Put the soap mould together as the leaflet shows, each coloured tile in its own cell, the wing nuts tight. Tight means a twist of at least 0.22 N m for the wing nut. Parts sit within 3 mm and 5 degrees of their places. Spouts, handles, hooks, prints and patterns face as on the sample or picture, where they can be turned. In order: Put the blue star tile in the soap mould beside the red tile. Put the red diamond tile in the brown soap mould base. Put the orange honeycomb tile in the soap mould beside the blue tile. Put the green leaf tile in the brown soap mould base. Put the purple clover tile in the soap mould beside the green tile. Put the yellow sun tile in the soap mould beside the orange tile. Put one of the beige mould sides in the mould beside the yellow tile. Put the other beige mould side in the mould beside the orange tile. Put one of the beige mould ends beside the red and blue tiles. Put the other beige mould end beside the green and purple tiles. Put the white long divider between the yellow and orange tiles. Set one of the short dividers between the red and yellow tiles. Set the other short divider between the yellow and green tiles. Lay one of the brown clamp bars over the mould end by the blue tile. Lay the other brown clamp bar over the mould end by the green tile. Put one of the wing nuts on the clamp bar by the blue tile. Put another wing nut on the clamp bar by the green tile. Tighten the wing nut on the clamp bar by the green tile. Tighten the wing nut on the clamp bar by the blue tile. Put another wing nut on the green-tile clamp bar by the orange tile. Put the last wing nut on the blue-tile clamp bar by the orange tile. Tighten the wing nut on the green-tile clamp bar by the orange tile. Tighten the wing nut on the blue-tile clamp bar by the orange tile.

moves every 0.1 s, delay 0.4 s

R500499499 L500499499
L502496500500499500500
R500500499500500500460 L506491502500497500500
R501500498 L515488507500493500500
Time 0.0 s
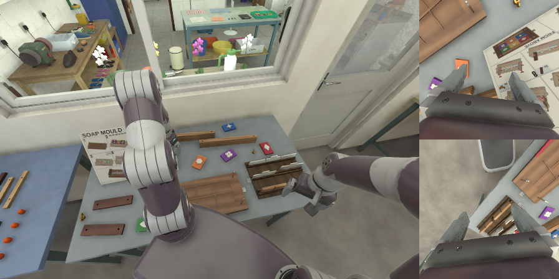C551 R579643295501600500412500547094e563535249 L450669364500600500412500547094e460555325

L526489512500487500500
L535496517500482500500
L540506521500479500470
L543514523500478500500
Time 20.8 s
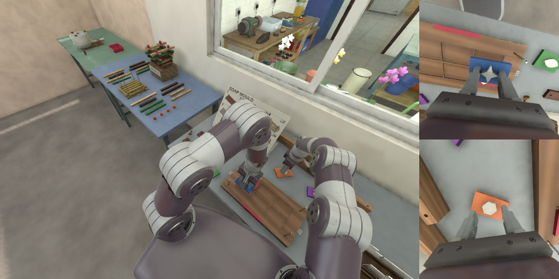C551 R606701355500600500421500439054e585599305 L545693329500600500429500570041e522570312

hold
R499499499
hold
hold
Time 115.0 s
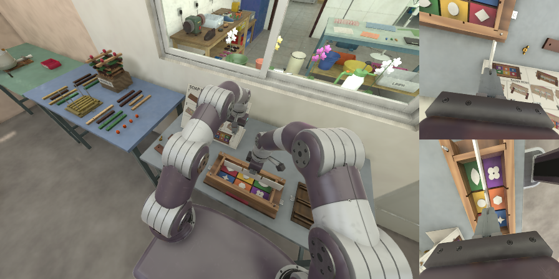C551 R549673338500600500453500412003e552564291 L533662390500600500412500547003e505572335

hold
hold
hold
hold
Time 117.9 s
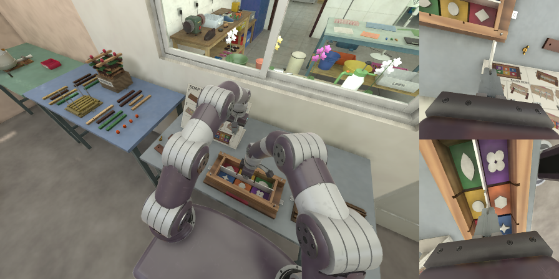C551 R547692339500600500453500412003e550577298 L533662390500600500412500547003e504572335

hold
R500499499500501500513
R500499499
hold
hold
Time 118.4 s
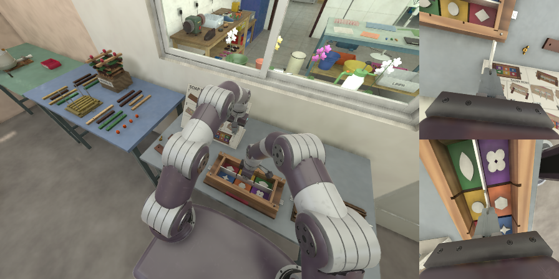C551 R547692339500600500453500412003e550577299 L533662390500600500412500547003e504572336

L500499497
R501494499 L500500491
R502486498 L501501482
R505473496 L502502467
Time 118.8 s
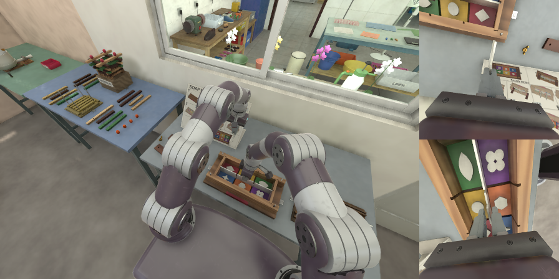C551 R547692339500600500452500412016e550577299 L533662390500600500412500547003e504572336

R511464493 L503504453
R523462489 L504505445
R535467484 L504507443500501500500
R545477481 L504509444
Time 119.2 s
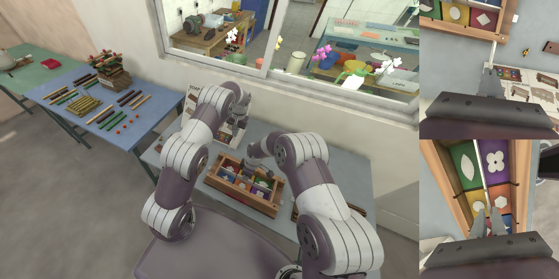C552 R548687338500600500452500412016e551573296 L533663382500600500412500547003e505568331

R550488480500500500506 L503513445
R553496478 L503517452
R554500477 L502520461
R553503478499501499500 L501517476
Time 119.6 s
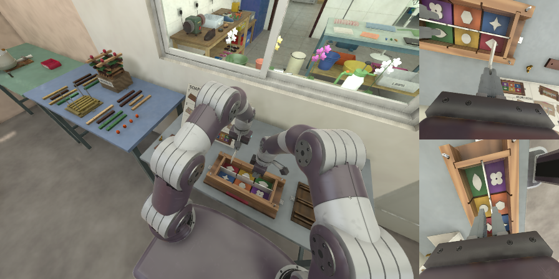C551 R561674334499600501452501412016e559562289 L535666361500600501412500547003e506560321

R554504478 L500513487
R553504478 L500506496
R553504477
R553504477 L499499499
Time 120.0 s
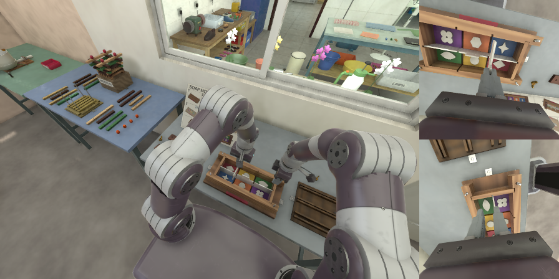C551 R583673325499600501452500412022e571560284 L536674345500600501412500547003e509560315

R554504477500501499500
R554504478
R554504478
R554505478
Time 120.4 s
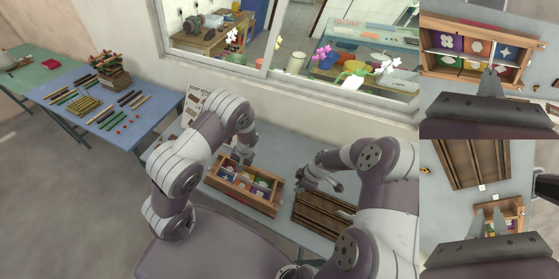C551 R604675316499600500452500413022e584561280 L536676344501600500412500547003e509561315

R553505478
R553505478500501499500
R553505478
R553507478
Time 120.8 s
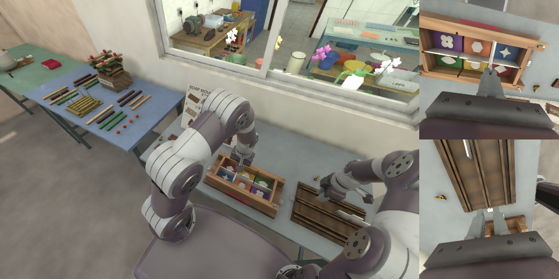C551 R627677307499600500451500413022e597565276 L536676344500600500412500547003e509561315

R552510479500500498500
R545515481
R536519484
R523517490
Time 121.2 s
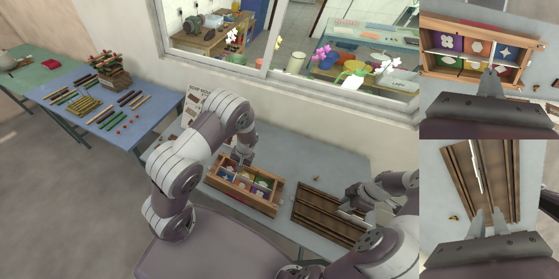C551 R649680298499600500450500413022e609572271 L536676344500600500412500547003e509561315

R511512495
R503505498
R500501499
hold
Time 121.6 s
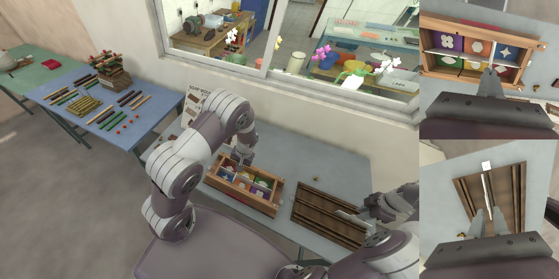C551 R664687292500600500450500413022e618582268 L536676344500600500412500547003e508561315

hold
hold
hold
hold
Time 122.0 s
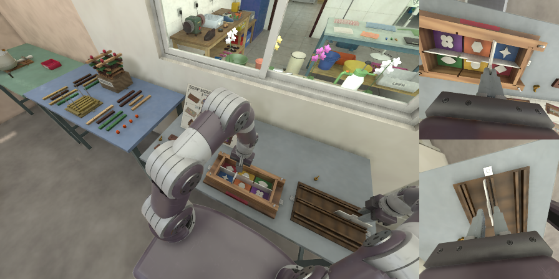C551 R665688292501600500450501413022e619584267 L536676344500600500412500547003e509561315

R498498500 L498499500
hold
hold
R498499500
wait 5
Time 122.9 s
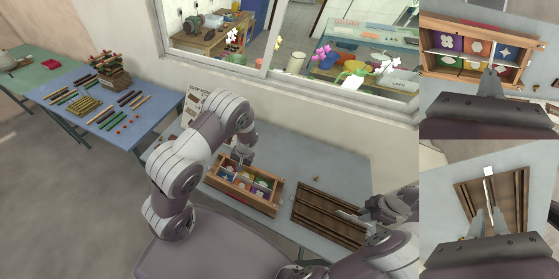C551 R665688292501600500450501413022e619584268 L536676344500600500412500547003e509561315

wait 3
R499501500 L498501500
R499504500 L498502501
R499509500 L498504501
R498511499 L498505501
R499511499 L498505500
R499509500 L499504500
R499507500 L499503500
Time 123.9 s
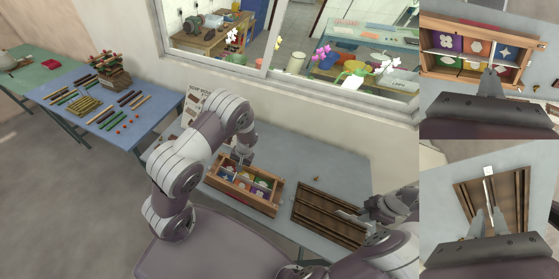C551 R665691292500600500450500413022e619585268 L536677345500600500412500547003e509562316

R498504500 L499502499
hold
hold
hold
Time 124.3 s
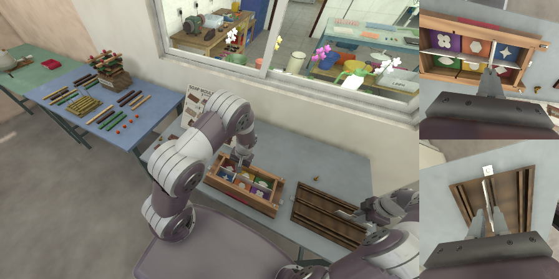C551 R665695292500600500450500413022e620589268 L536679345500600500412500547003e510563317

R499499499500500500478
hold
hold
hold
hold
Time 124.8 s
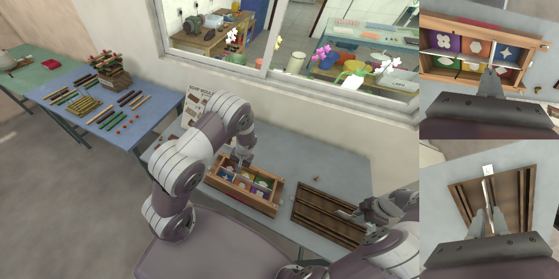C551 R665696292501600500450500413021e620589268 L536679345500600500412500547003e510563317

hold
L498502500
L498506500
L499511500
L499515500
L499518499
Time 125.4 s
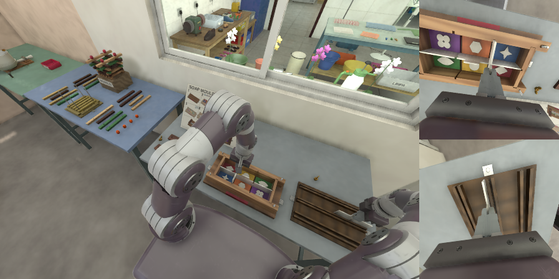C551 R665696292500600500450500413003e620589268 L536679345500600500412500547003e510563317

L498518499
L499515499
L499512499
L499508499
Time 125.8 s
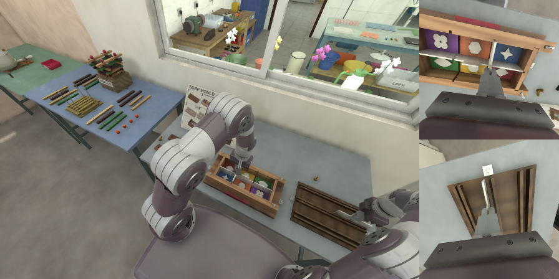C551 R665696292500600500450500413003e620589268 L536686345500600500412500547003e512568320

L498504500
hold
hold
L499500499
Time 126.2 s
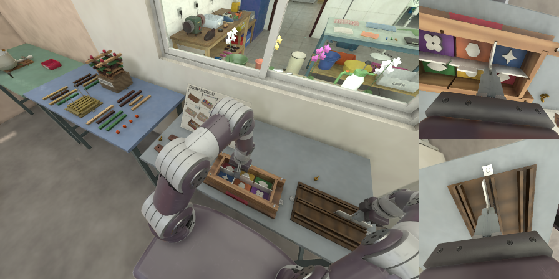C551 R665696292500600500450500413003e620589268 L536691344500600500412500547003e514572321

hold
L499500500500500500513
hold
hold
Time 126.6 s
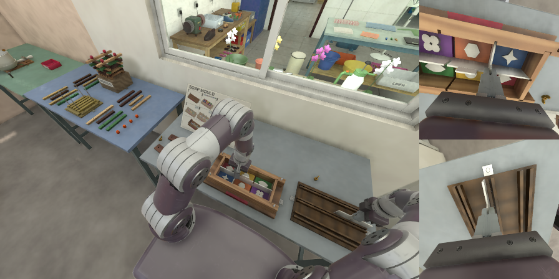C551 R665696292500600500450500413003e620589268 L535692345500600500412500547003e514572322

hold
R499497500 L499498499
R498492500501501500500 L498494499
R497485500 L496487500500499500500
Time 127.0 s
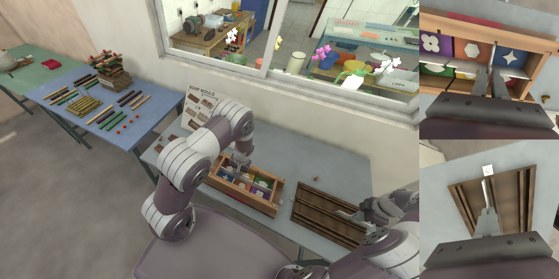C551 R665696292500600500450500413003e620589268 L536692345500600500412500547016e514572322

R492472501500503500500 L489478503500496500500
R485461504500505500500 L481473507500493500500
R473457509500510500500 L468476512500489500500
R462462514499514501500 L458484516500485500540
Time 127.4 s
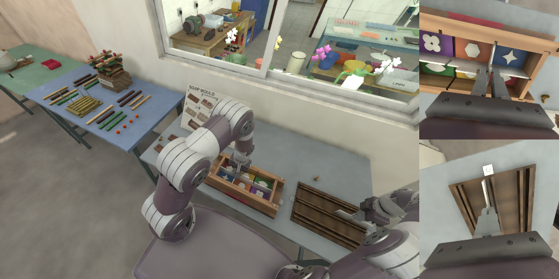C551 R664693292500600501449501414003e619587268 L535690345500600500412500547016e513571321

R454471517499518501500 L452493519500482500540
R449479519500520501500 L450501520500481500538
R446487520500522501500 L449506520500481501500
R445490520500522501500 L448507519501481501500
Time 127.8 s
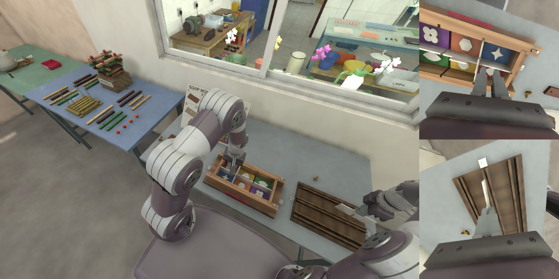C551 R655678296501600501438501421003e611572269 L524681349501600500406500533024e503563321

R443492520500523501500 L448508519501480501500
R443493520500523501500 L448509519501480501500
R443494521500523501500 L448509520500481501500
R444494521500522502500 L449509520500481501500
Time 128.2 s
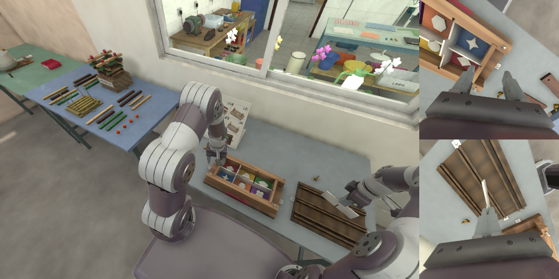C551 R635671304501600501418501443003e598562272 L503682357501600500400501507062e491563327

R444494521500522502500 L449509520500481501500
R444494520500523501500 L449509520501481501500
R445494520500523501500 L449508519501481501500
R445494520500523501500 L449508519501480501500
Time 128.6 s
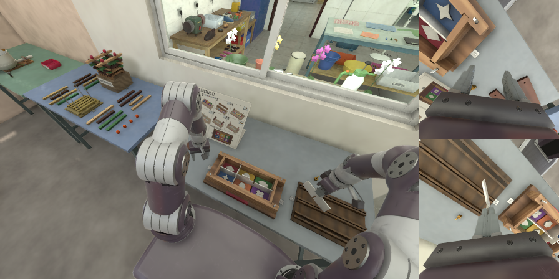C551 R612669313501600501404501472003e586558276 L483686365501600500402501479062e479567333

R445495520500522501500 L449509520501481501500
R445496521501522501500 L450510520501481501500
R446501521501522501500 L450513519500481501500
R449507519500521501500 L452515519500482501500
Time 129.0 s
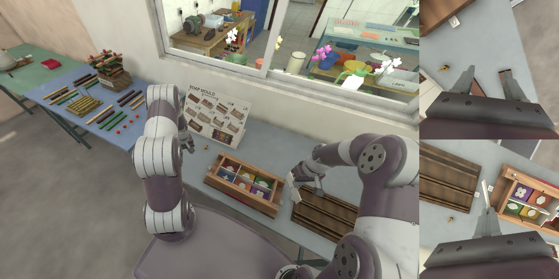C551 R589667321501600500400501504003e573555279 L461689373501600500412501453062e466572338

R457516515500518501500 L458519516501484501500
R467523512501514501500 L467521512501487501500
R481521506501508501500 L480518507501492501500
R491515502501504501500 L490512503501496501500
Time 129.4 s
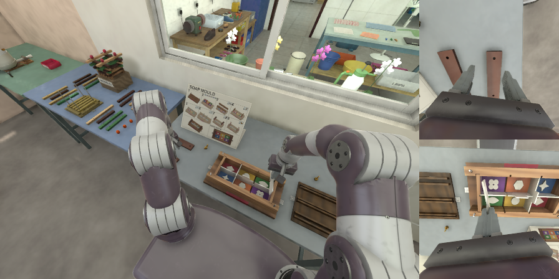C551 R567667330501600500406501535003e562557284 L441695381501600500427500431062e453581342

R497508499 L497506500
hold
hold
hold
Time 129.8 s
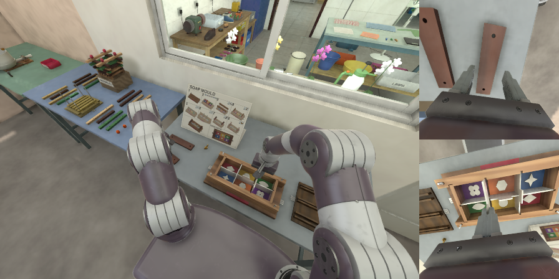C551 R558675333500600501412500547003e558563289 L432702385500600500437501422062e448590343

hold
R501499499 L501499499
R502499498 L502498499
R502499498
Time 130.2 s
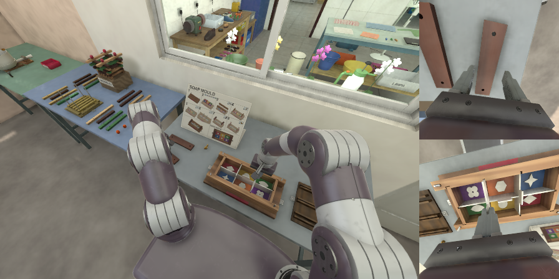C551 R557676334500600501412499547003e557563290 L431703385500600501437501422062e447591344

hold
R501499499 L501499498
hold
hold
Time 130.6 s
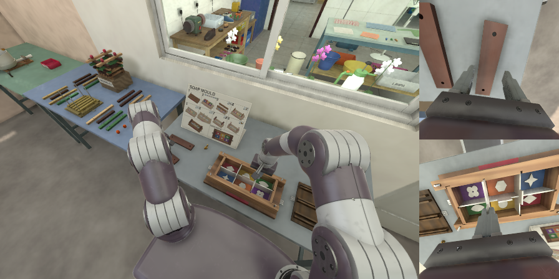C551 R558676334500600501412499547003e557563290 L431703385500600501437501422062e447591344

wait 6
R500501499 L501501499
R500502498 L503504499
R501504498 L504508500
R501505499 L504510499
R501505499 L502510499
R500504499 L501509499
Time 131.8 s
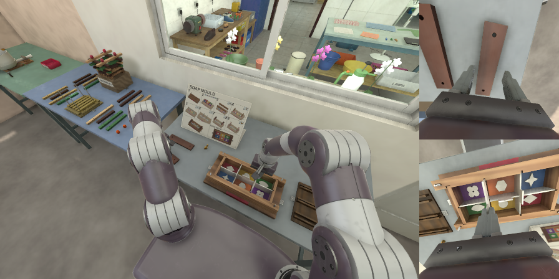C551 R558677334500600501412499547003e557564290 L432704385500600501437501422062e448592344

R500503498 L501506499500500500500
R500502498 L501503499
hold
L500500498
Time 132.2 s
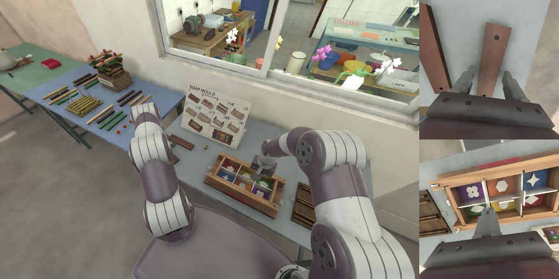C551 R558679334500600501412499547003e557565291 L433708385500600501437500422062e448595345

L500499498500500500460
L500499498500500500460
L500498499500500500460
L500498499500500500490
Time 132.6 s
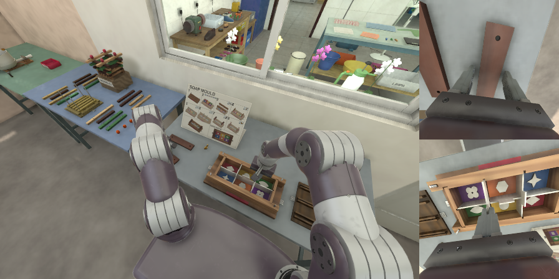C551 R558680334500600501412499547003e557566291 L433709386500600501437500422062e448596346

L500498499500500500490
L501499499500500500490
hold
hold
hold
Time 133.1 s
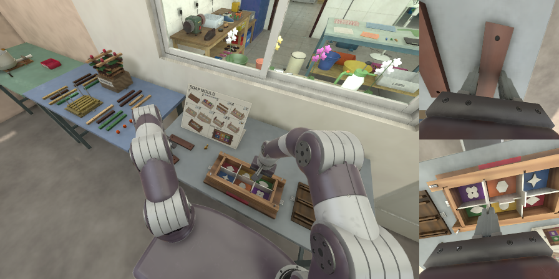C551 R558680334500600501412499547003e557566291 L433710385500600500437500422043e448597346

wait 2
R500502499
R500505499
R501511499
R501515499
R501518499
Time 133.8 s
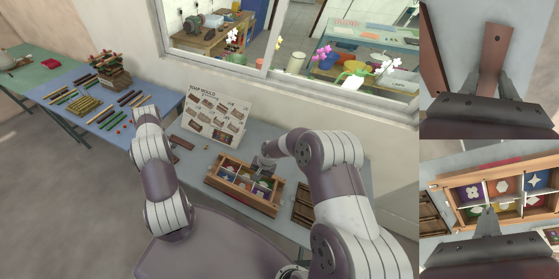C551 R558680334500600501412499547003e557566291 L433710385500600500437500422043e448597346

R500518499
R500515498
R500512498
R500508498
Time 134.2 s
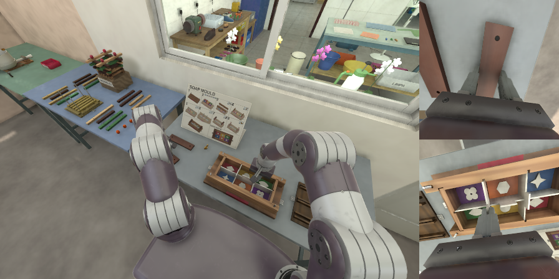C551 R558686334500600501412500547003e557570294 L433710385500600500437500422043e448597346

R500504499
hold
hold
hold
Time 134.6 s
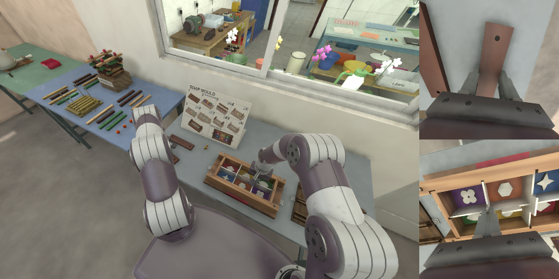C551 R558692333500600501412499547003e557574296 L433710385500600500437500422043e448597346

R501499498500500500513
hold
hold
hold
R500497499 L501495497
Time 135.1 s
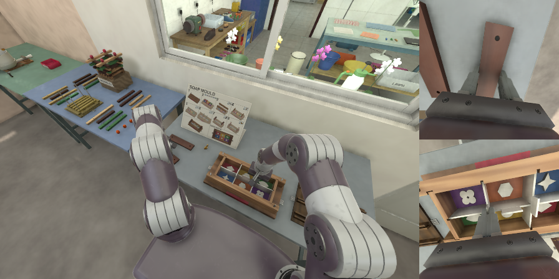C551 R558692334500600501412500547015e557575297 L433710385500600500437500422043e448597346

R500491499 L503490495500501500500
R496482501500496500500 L509483489500502500500
R491474505500490500500 L518477480500504500500
R483472510500481500500 L526475471500506500500
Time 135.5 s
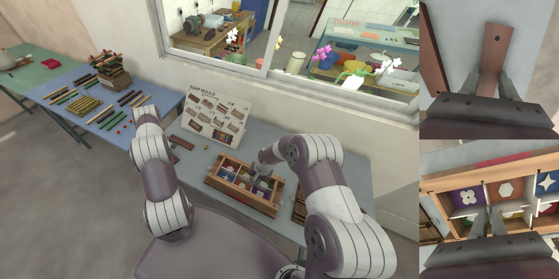C551 R558692333500600501412500547016e557574296 L433709385500600500437500422043e448596345

R474476515500472500500 L533479464500507500500
R468484518500467500500 L536484461499508500500
R465492520500464500500 L538487459499508500500
R465498521500463501540 L537488460499508499500
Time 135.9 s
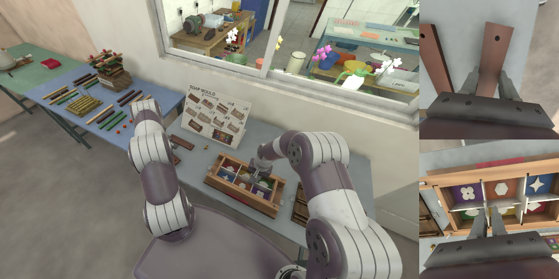C551 R553682337500600501404500529016e555569294 L441700377499600501432500427043e452585342

R465500521500463501540 L536489460499508499500
R465502520500463501535e489511506 L530491466499507499500e518484492
R465502520501463500500 L522493475499505500500
R465503521501463500500 L513495485499503500500
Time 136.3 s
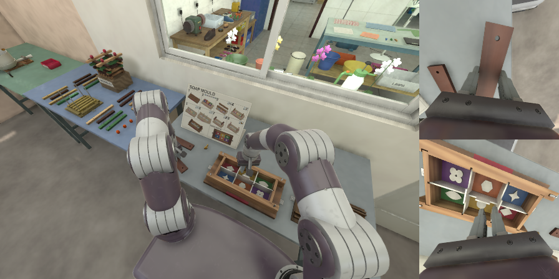C551 R538679346500600500403500477043e547571296 L457695361499600501424500435043e461574336

R466504520500465500500 L506498493
R472502517500470501500
R480501512501479501500
R489501506501488501500
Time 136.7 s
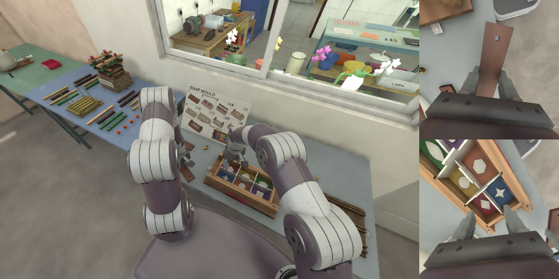C551 R525681354500600500423501436062e539580300 L464694353499600500420500440043e467570333

hold
R500499499
hold
hold
